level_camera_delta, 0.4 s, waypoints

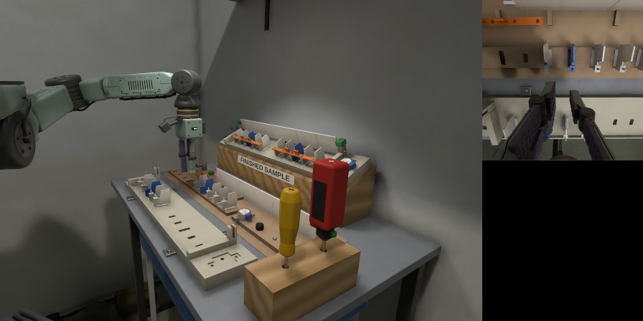R -152 242 827, 0 100 -1, 55 -1 -84, 20. Base. Camera 339, 0 26 97, 100 -1 0

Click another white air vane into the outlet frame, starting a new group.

R531512553502499500500 B500500500
